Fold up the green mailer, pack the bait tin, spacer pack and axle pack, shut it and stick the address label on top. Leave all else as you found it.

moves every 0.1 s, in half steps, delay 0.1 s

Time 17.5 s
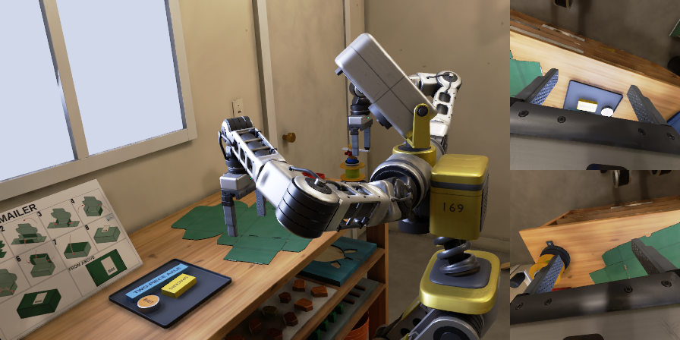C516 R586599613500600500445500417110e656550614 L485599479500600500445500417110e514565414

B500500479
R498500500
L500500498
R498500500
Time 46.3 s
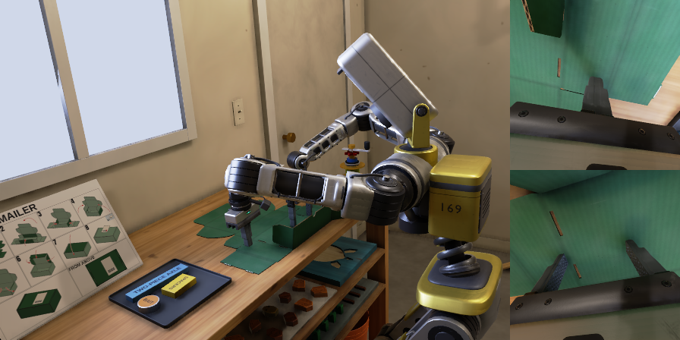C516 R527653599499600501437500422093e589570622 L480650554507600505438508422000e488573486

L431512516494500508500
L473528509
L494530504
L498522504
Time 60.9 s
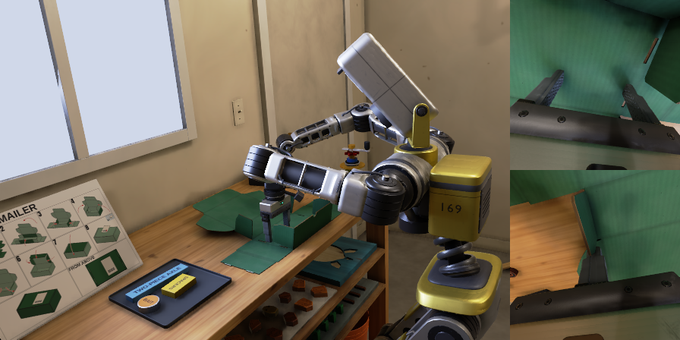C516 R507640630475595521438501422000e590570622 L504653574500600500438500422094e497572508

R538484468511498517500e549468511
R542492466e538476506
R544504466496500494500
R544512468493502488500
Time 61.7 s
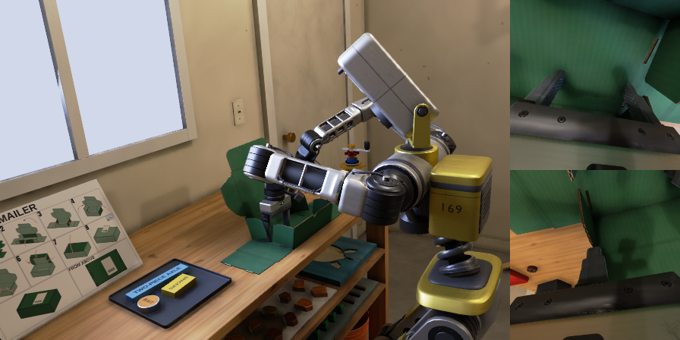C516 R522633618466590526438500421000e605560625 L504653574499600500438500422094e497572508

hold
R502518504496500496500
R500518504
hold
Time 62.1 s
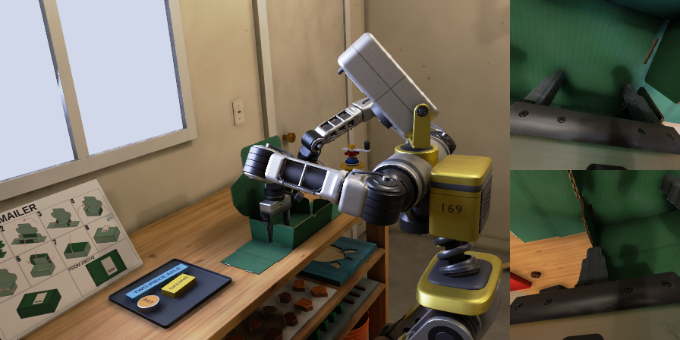C516 R524634616470592524438500421000e605560625 L504653574499600500438500422094e497572508

hold
R496518504 L498534498
R494518502 L498524498498500498476
R492520500 L500496498
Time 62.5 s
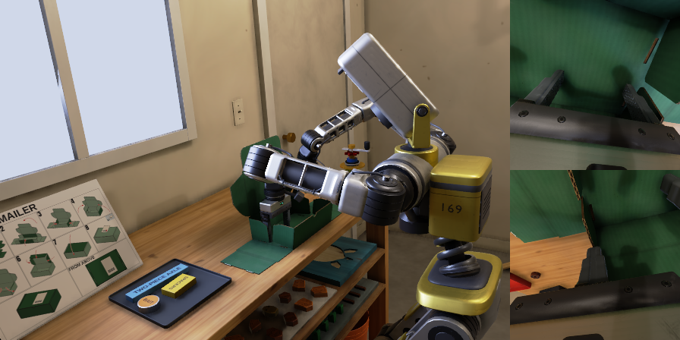C516 R524634616470592523438500421000e605560625 L504653574500600500438500422094e497572508

R494522500 L500464498498500500460
R496522498 L502426496500500500464
R498522498 L505410490500500500460e505444478
R498522498 L501414484500500500466
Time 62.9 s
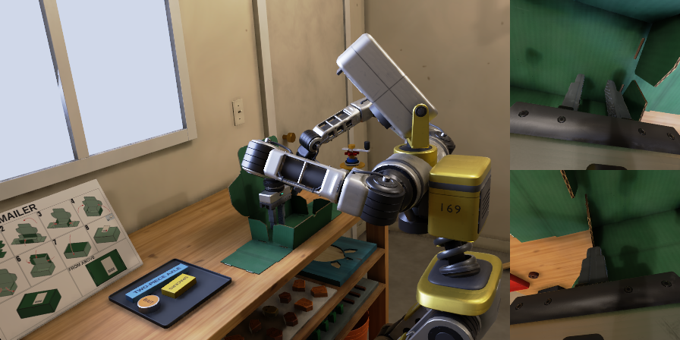C516 R523634615470592523438500421000e604560625 L505643573500600500438500422019e497568506

L493426476
L477454455
L456482435
L444500423
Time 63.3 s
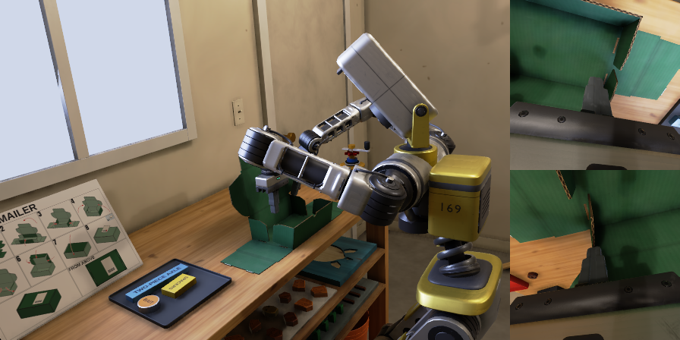C516 R522634615470592523438500421000e603560624 L502630565500600500438500422000e496559497

L442508421e477500419
L440516421e482504421
L442520423e484512425
L444530425498502498500e486520431
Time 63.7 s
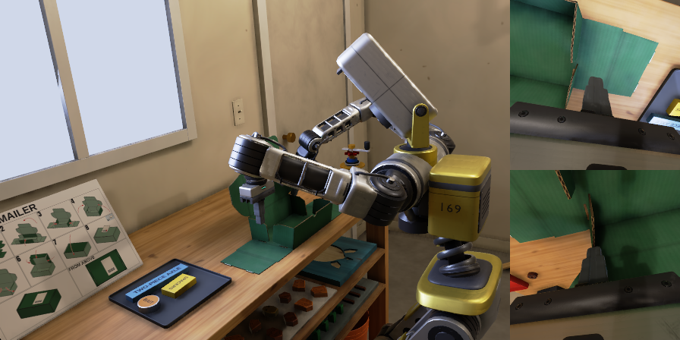C516 R522634615470592523438500421000e603560624 L490631548500600500438500422000e491559480

L444538429496506498500e487526439
L446548431496508496500e491528447
L448554433496508496500
L448558435496508496500
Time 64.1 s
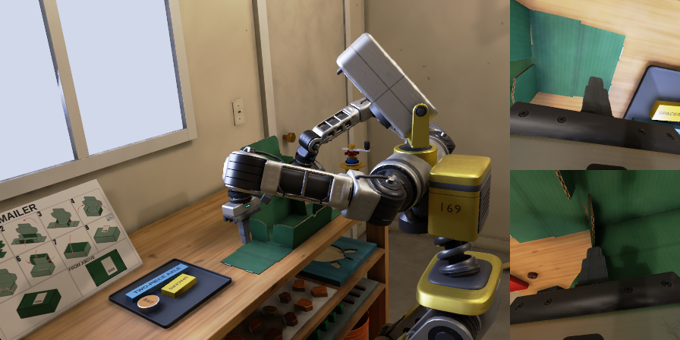C516 R522634615470592523438500421000e603560624 L479639533502600499434500424000e488564467

L449556441496508496500e492548458
L468536462e493540474
L489514487
hold
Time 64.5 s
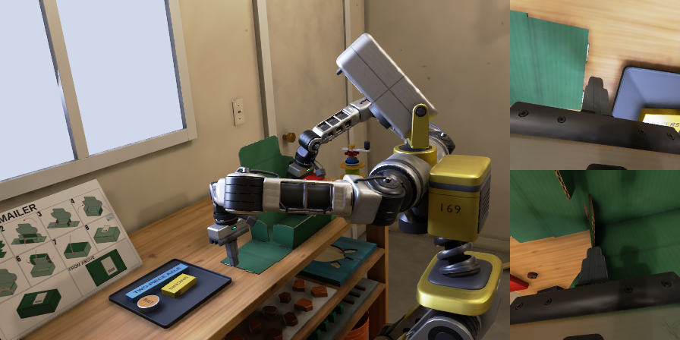C516 R522634614470593523438500421000e603560624 L470648522505600497431501427000e487573458

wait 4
L500500502
hold
hold
hold
L496516502
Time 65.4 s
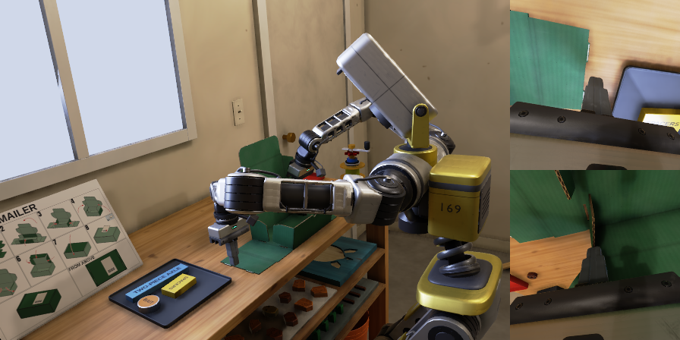C516 R522634614470592523438499421000e603560624 L471648522504600497431500427000e487573458

L494530502
L496532502
L498522502
L500514502
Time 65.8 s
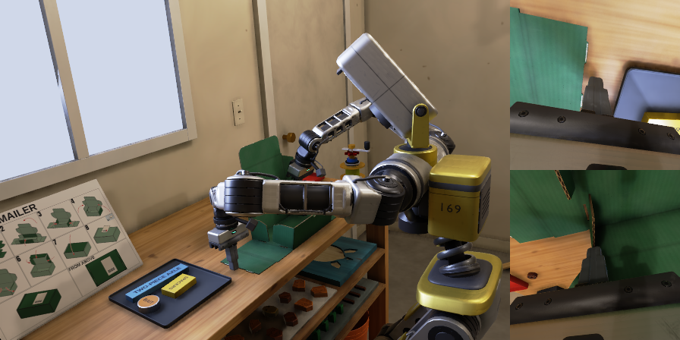C516 R522634614470593523438499421000e603560624 L470652522504600497431500427000e486575459

L502510502
L507506512
L515504521500502500500
L513500519506502506500
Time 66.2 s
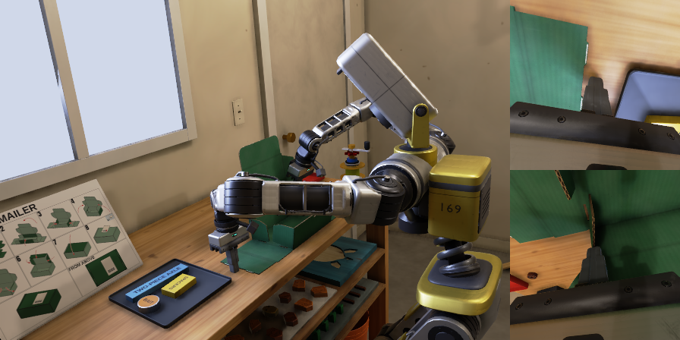C516 R522634614470592523438500421000e603560624 L470654523504600497432500427000e486575460

L505492510511500513500
L502482506521500517500
L504476508529500520500
L507470512537496516500
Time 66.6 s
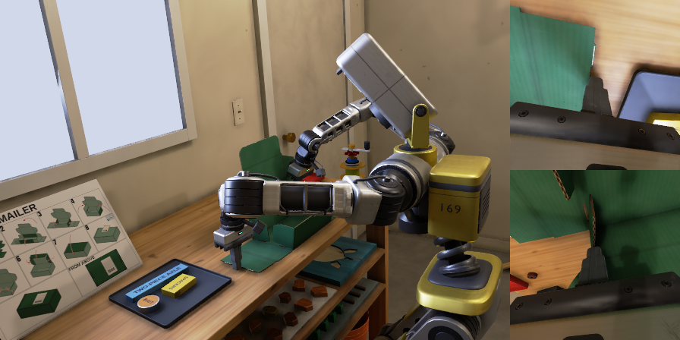C516 R522634614470593523438500421000e603560624 L472652525495600504431500427000e487574456

L511462517544490506500e522506429
L518448527547486491500e524508431
L526438538547486477500e521510445
L537438550542492470500
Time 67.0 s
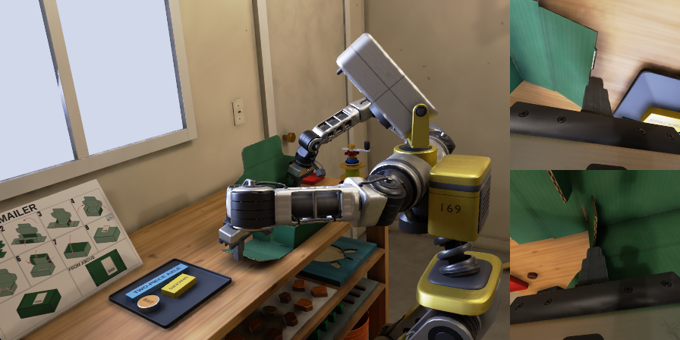C516 R522634614470593523438500421000e603560624 L474644527489594531436518425000e491575441

L543446559534498472500
L532468542521502481500
L513490519
L502500504
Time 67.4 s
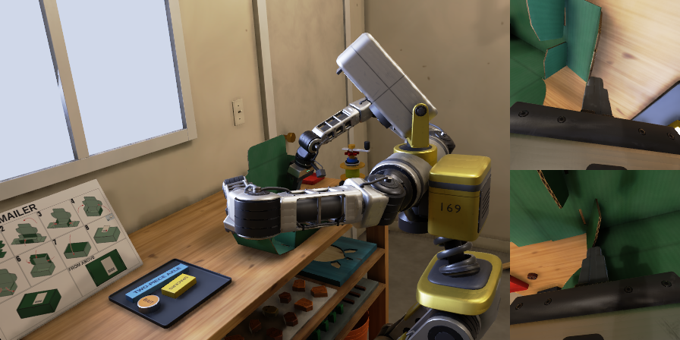C516 R522634614470593523438500421000e603560624 L481634536504585553444546431000e492577438

L500500504500500498500
hold
L500502502
L502502506
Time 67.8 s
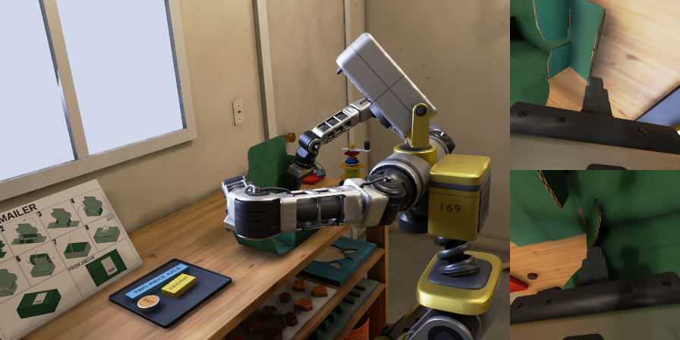C516 R522634614470593523438500421000e603560624 L482633537505584553445547431000e492577438

L517500525506498492500
R500516506 L532498544513498487540
R498514506 L537498550513500485540
R498514506 L537496552511502487540
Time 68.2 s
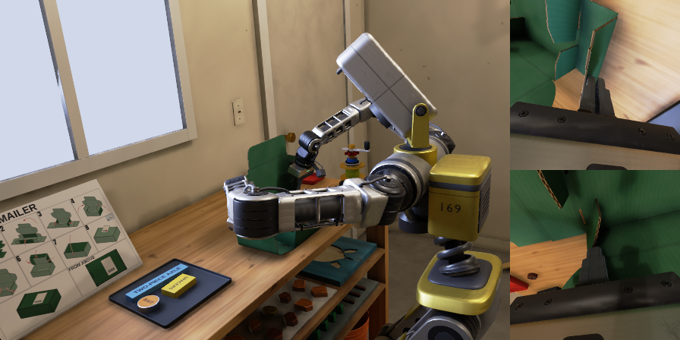C516 R522634614470593523438500421000e603560624 L484633540508582556447551432002e491577440

L533494562509502490530e486488543
R502516504 L532492574506502492516
L532500578504500496500
L532510574502500498490
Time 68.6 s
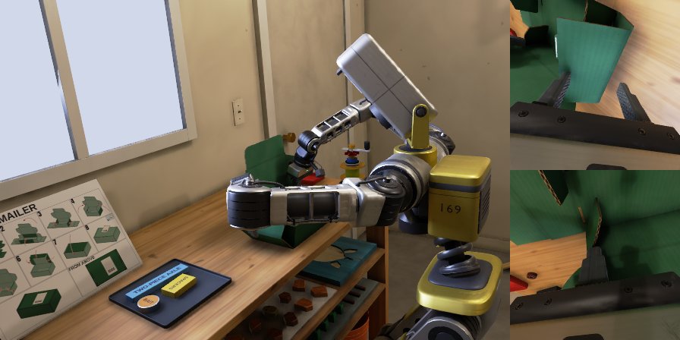C516 R522634615470593523438500421000e603561624 L492632552515577562451560437074e488576449

L525516559498500502500
L519520547496500504500
L510528529489498509500
L505532514481500515500
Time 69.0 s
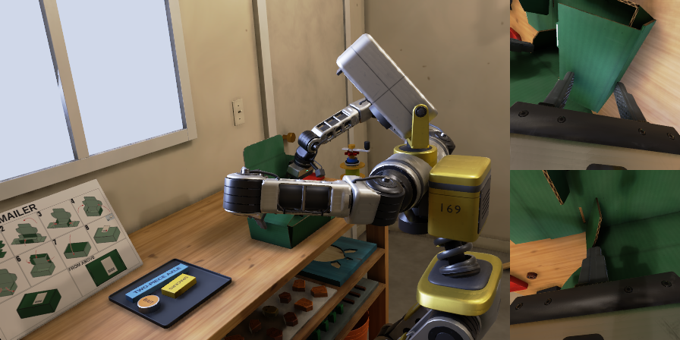C516 R522634615470593523438500421000e603561624 L499634567515577562451560437064e486574463

L504536508475500519500e507466560
L502540506471500522500e512462571
L500542502471500524500
L498542498470498526494
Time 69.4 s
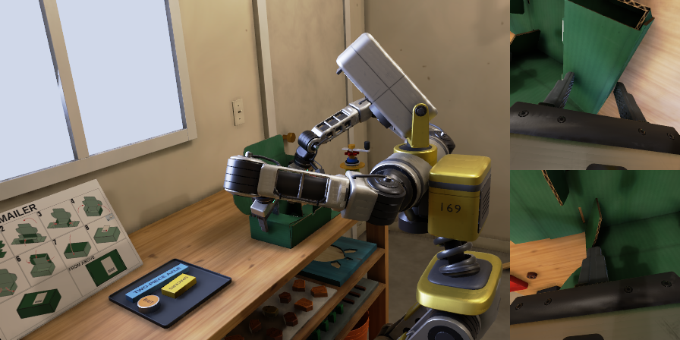C516 R522634615470593523438500421000e603560624 L499639569504588548444542428064e487567475

L494538494474498527500
L492532492479498525488
L489528489483498525500
L488524491485498525490
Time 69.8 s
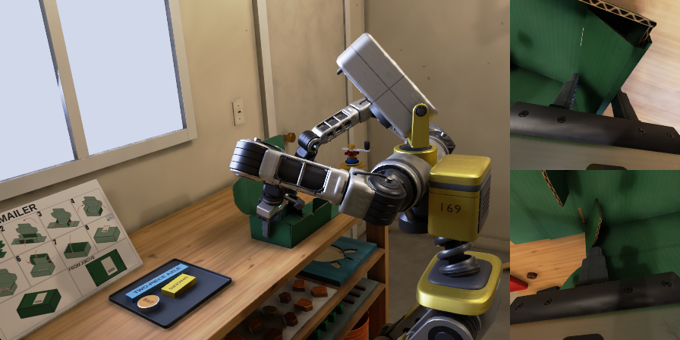C516 R522634615470593523438500421000e603560624 L499647567487594531440517422047e491563488

L489518489489500521487
L489514487493500516472e505500514
L491508487495500510500e498504500
L496504496
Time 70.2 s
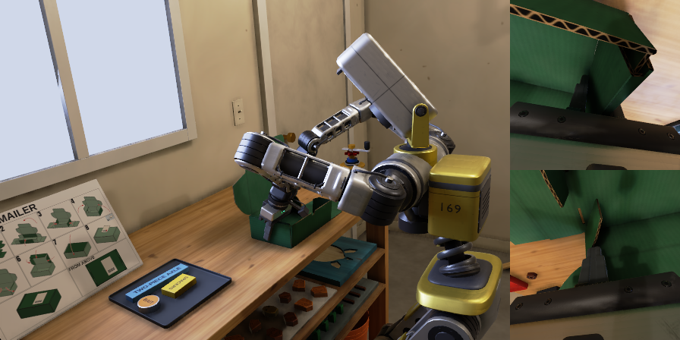C516 R522634615470593523438500421000e603560624 L496650565471593524439501421012e494561494

L496504496498498500497
hold
hold
L496512496
L496522496
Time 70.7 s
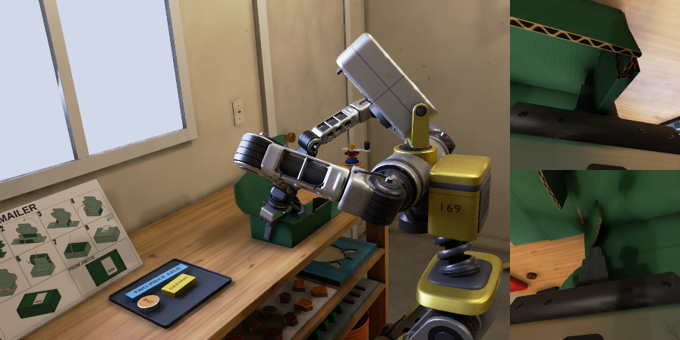C516 R522634615470593523438500421000e603560624 L496650565470592524438500422009e493562493

L496530496
L496540496
L496546496
L496548494e492534508
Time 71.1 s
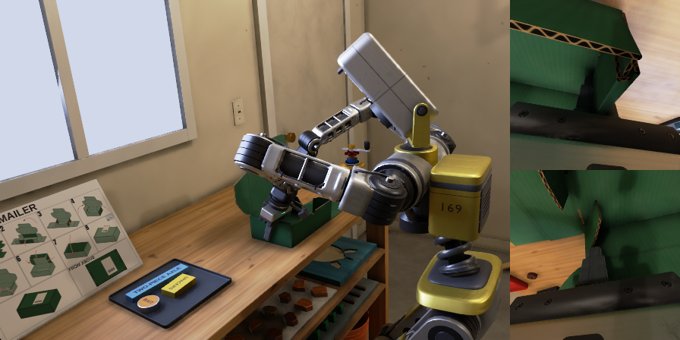C516 R522634615470593523438500421000e603560624 L496651565470592524438500422009e493562493

L496548494e488540503
R498510504 L496550494e488538501
R496486504 Le492532506
R500462506 L496544496
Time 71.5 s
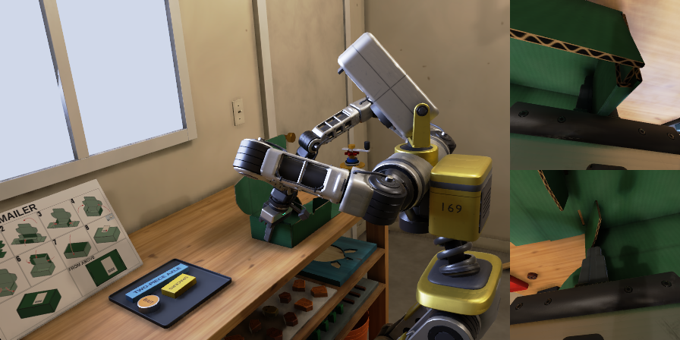C516 R522634615470593523438500421000e603560624 L496652565470592524438500422009e492565493

R525460523496500494500 L496528496
R556482543493498490500 L494514494
R571508552489496485500 L487510483
R573528548487494481500 L478508473
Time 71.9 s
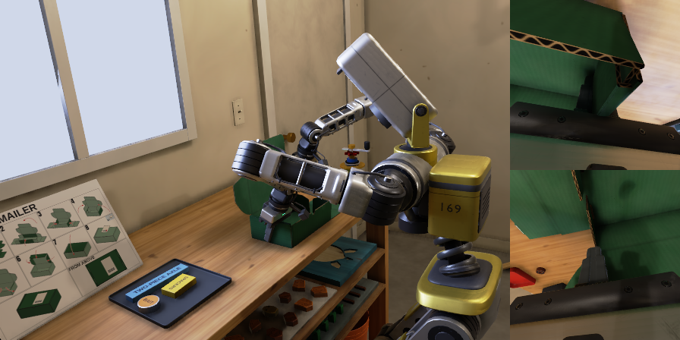C516 R528628620474594520439500421000e610559626 L496652565470593524438500422009e492565492

R570544544485494479500e541522514 L474508466
R570552542485494477500e533532514 L476508469
R570554542485496477500e533546516 L485514479
R570554540485496477500 L493518490
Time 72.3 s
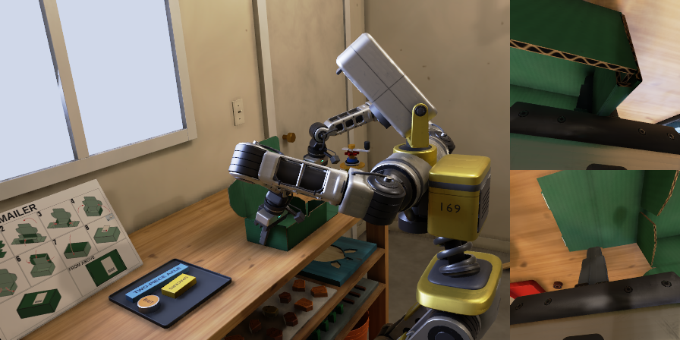C516 R543636629487599510442500418000e620565630 L492652559470593523439500421009e490565486

R568554542485494479500
R564550540485494479500e520540509
R541532526491496487500
hold
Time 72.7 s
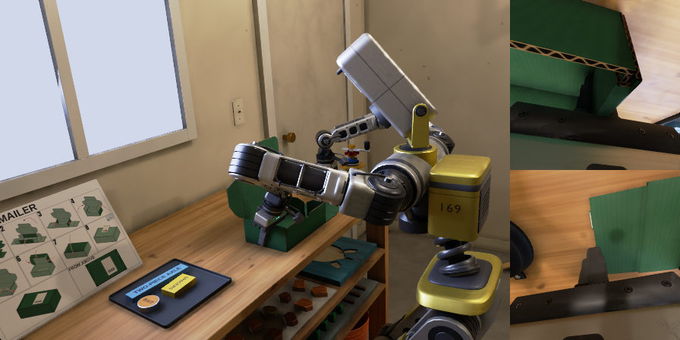C516 R558647638502600498446500416000e626574632 L492652558470593523439500421009e490565486

R500500500500500498500
R498500500
hold
R496504502
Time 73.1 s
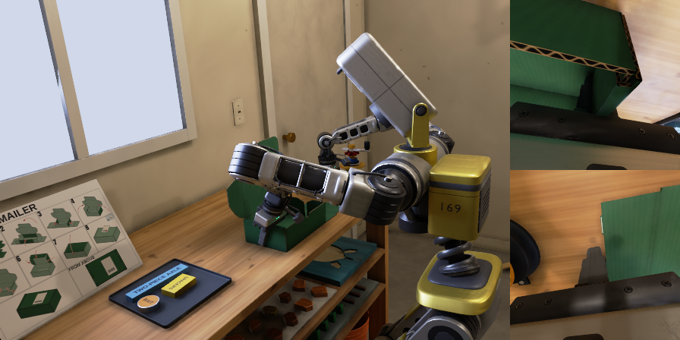C516 R560648639505600496446499416000e627575632 L492652558470593523439500421009e490565486

R494516504
R492528506502502502500
R494528504
R496520502
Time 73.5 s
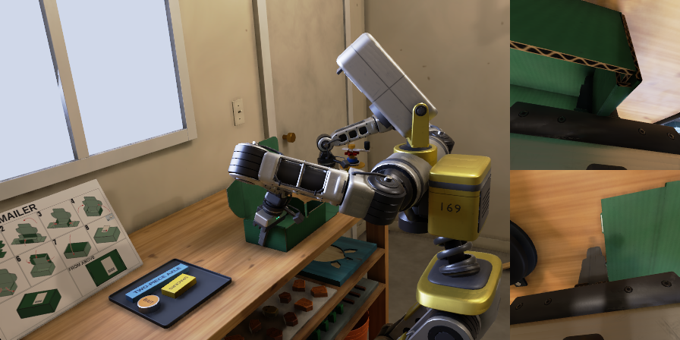C516 R559651640504600497446500416000e626576632 L492652558470593523439500421009e490565486

R498512500
R498510498
R491506489
R483504481
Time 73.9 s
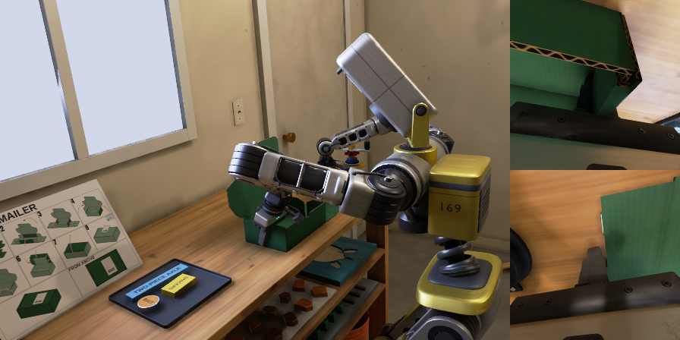C516 R559654640504600497445500416000e625577633 L492652558470593523439500421009e490565486

R485498483504500506500
R491492489507500512500
R492482492511500525500
R492476492512500533500
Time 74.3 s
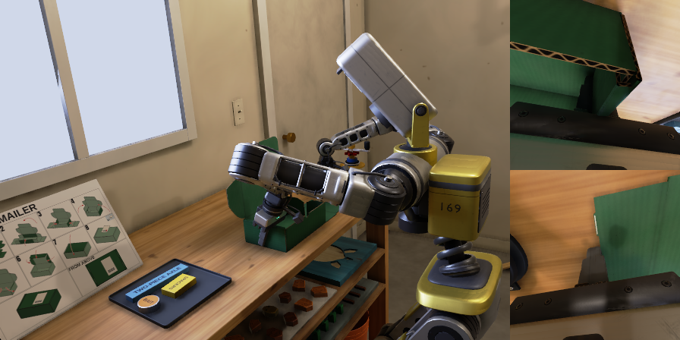C516 R558654638500600501445501417000e626577633 L491652558470593523439500421009e490565486

R491468487506504540500
R485462483496508544500
R478450473481512545500
R470440462468512542500
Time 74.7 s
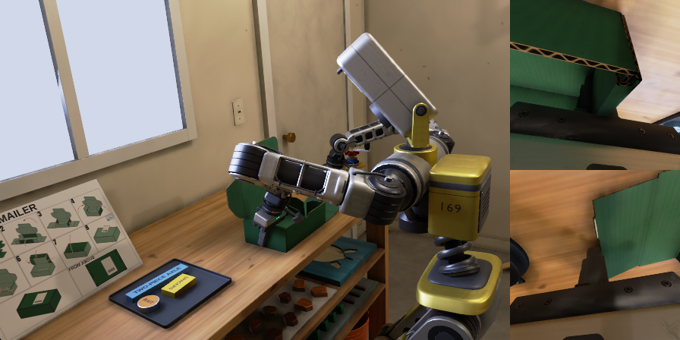C516 R557647637474596507443491419000e641579631 L491652558470593523439500421009e490565485

R463442454460508534500
R459452450460502526520
R459468448467498520500
R461480450473496515540
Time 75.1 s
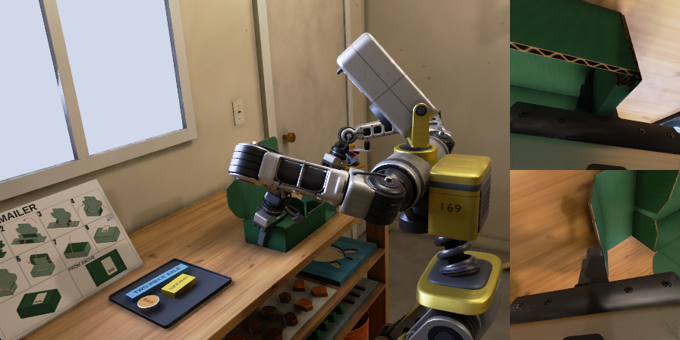C516 R550636628451586487444457429002e648581629 L491652558470593523439500421009e490565485

R463488452479496509525e476494507
R461492454486496507527e472488506
R449492451490498507500
R437494450492500506504
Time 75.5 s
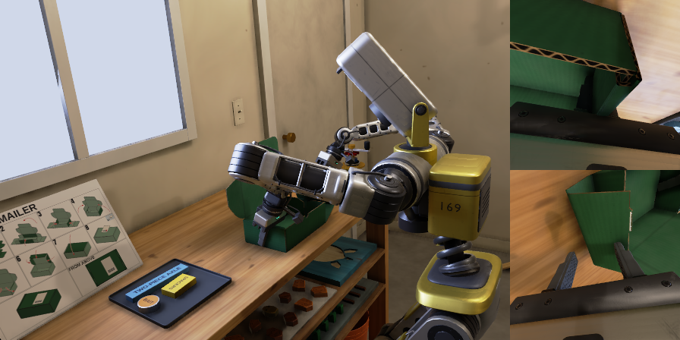C516 R542632618445579473450442436069e644580631 L491652558470593523439500421009e490565486

R433500450
R437510452498500500490
R446516459
R460522470504500496500e444482499
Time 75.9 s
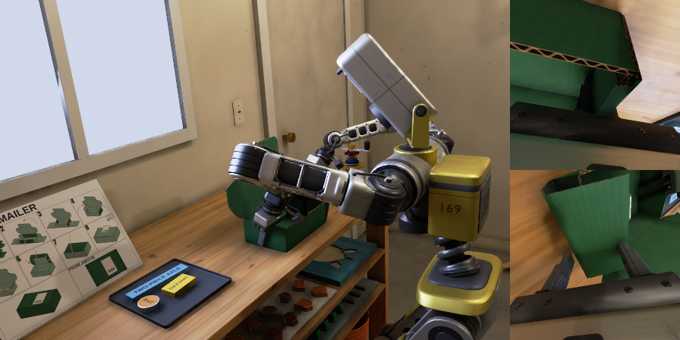C516 R529632607443576470451439438063e631578632 L491652558470593523439500421009e490565485

R475528483513500491500
R488530493519500485500
R496534498525500481500
R496536498529500478500
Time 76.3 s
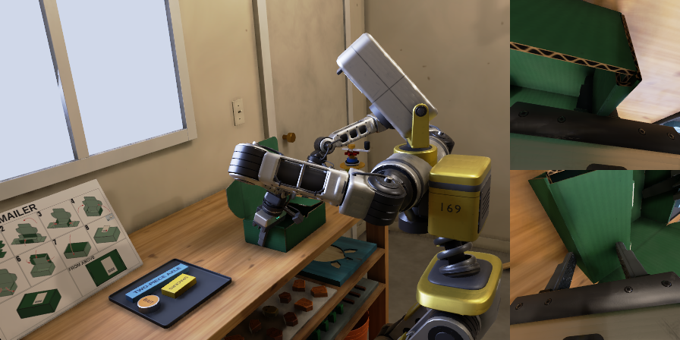C516 R524637603448582475448447433064e620574632 L491652558470593523439500421009e490565485

R498536500531502478500
R500534504533502480494
R504534508531502482500
R505532510531502486489
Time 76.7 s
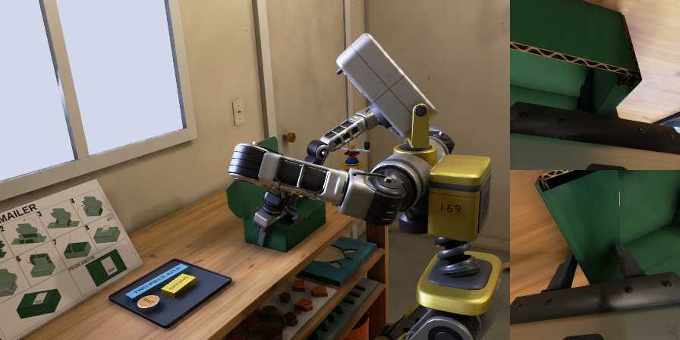C516 R523643602461592495441471425058e608568628 L491652558470593523439500421009e490565485

R507528512529502490500
R507524512527502491487e471504490
R509518513522500493500e480508495
R509514513518500495475e488504497
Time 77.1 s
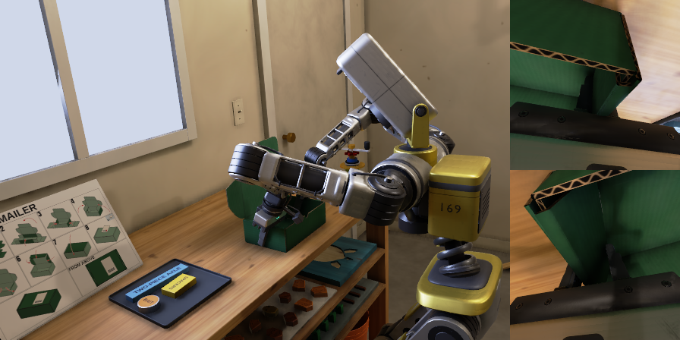C516 R525649605469594515438492422034e600566625 L491652558470593523439500421009e490565485

R507508512e494500498
R507508512
hold
R502508504502500498500
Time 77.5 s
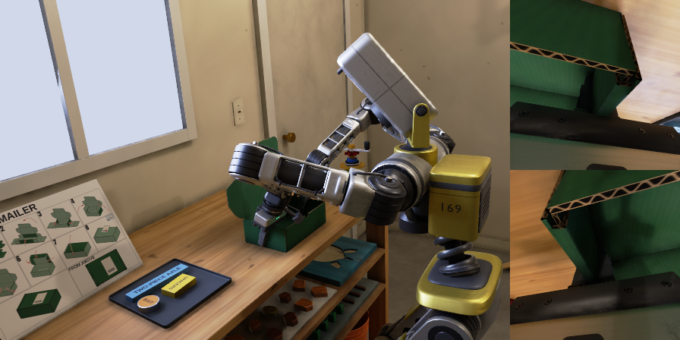C516 R527649607470593523438499421010e599566625 L491652558470593523439500421009e490565485

hold
hold
R500518502
R500528502
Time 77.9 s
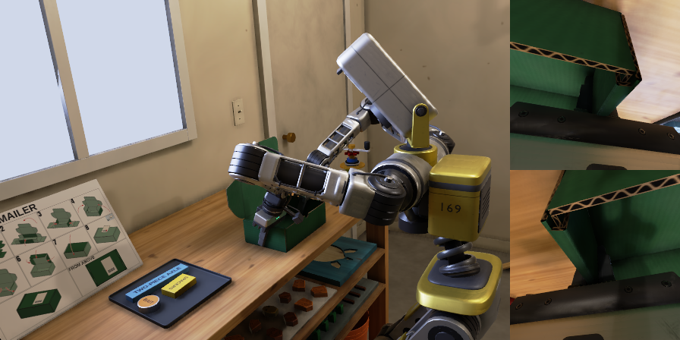C516 R527650607470592524438500421010e599566625 L491652558470593523439500421009e490565485

R502534502
R500532502e496526506
R502536502e499536510
R500540504e498534508 L498518500
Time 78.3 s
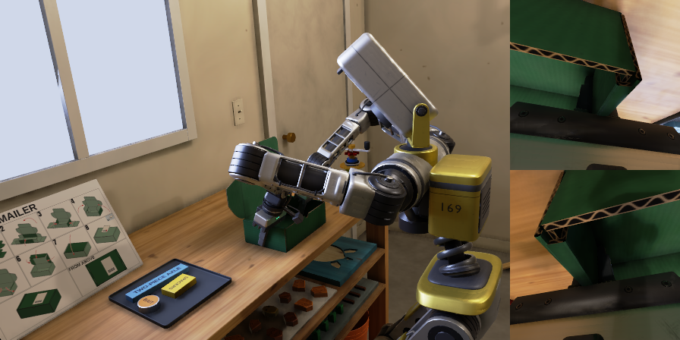C516 R527652607470592524438500421010e598568625 L491652558470593523439500421009e490565486

R500542504e496528506
R500544504
hold
R500540504
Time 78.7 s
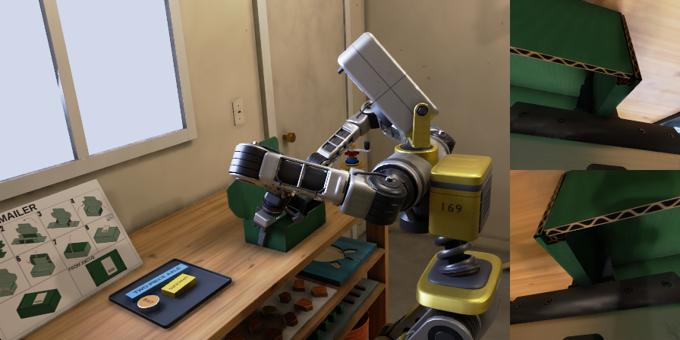C516 R527652607471593523438500421010e599570626 L491652558470593523439500421009e490565486

R498528504
R498518504
R498514504
hold
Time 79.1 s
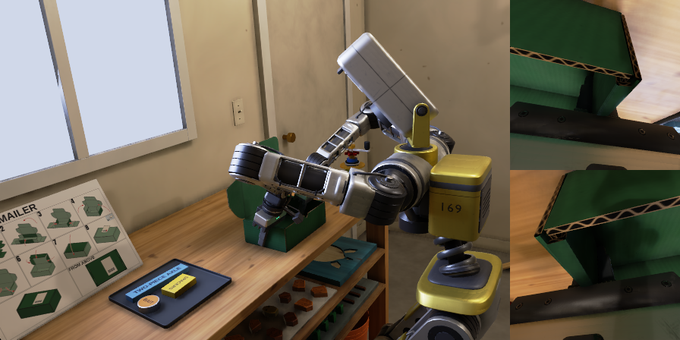C516 R527652606472593523438501421010e599570626 L491652558470593523439500421009e490565486

hold
R498500504502500504520 L494506504500500500518
R500480504 L492488508500500500521
R506442496 L498456504
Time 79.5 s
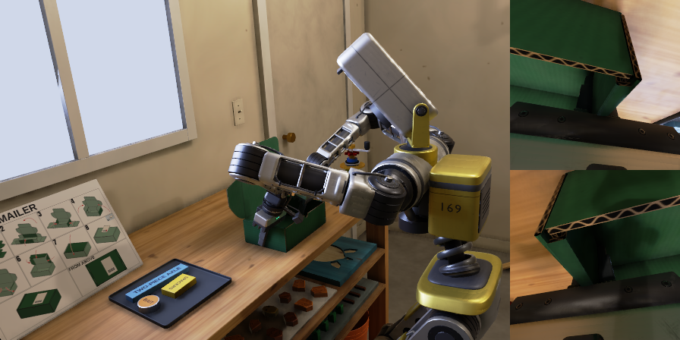C516 R527652607472593523438500421024e599570626 L491652558471593523439500421014e490565486

R515406487 L510422495
R523394485 L517406485
R527402491496504500500e546454495 L509410478500500500504e514452459
R526422499478522503500e552474501 L482434463500490498500e511466447
